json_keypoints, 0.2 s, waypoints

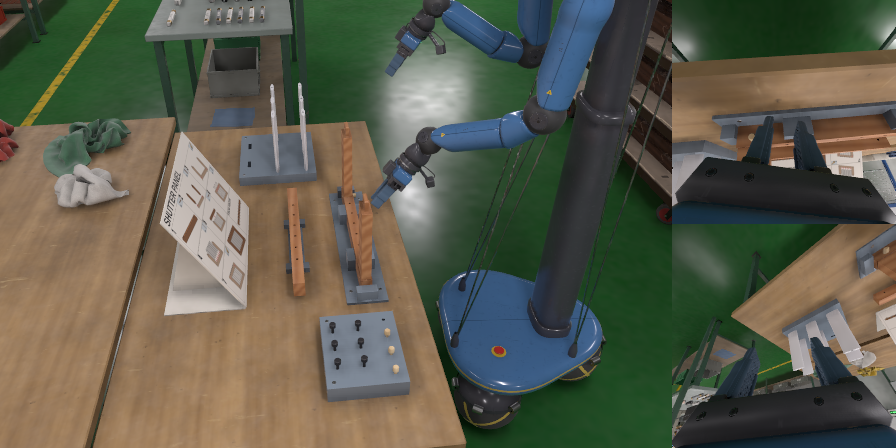R 424 -257 315, 47 -18 -86, 36 93 0, 72. L 491 70 48, 63 13 -77, 5 98 21, 30. Base. Camera 596 1470 982, 1 -81 -59, -100 0 -2
{"right": {"points": [367.9, -234.8, 419.1, 407.5, -299.6, 315.5, 440.7, -214.3, 315.3]}, "left": {"points": [415.6, 54.8, 140.3, 492.4, 95.1, 53.6, 489.9, 45.8, 43.2]}, "base": [0.0, 0.0, 0.000]}

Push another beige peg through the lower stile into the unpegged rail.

{"right": {"points": [369.1, -235.0, 418.2, 408.5, -299.6, 314.5, 441.7, -214.4, 314.3]}, "left": {"points": [408.0, 140.1, 166.3, 477.4, 182.1, 74.4, 461.5, 138.0, 56.0]}, "base": [0.0, -0.2, 0.000]}
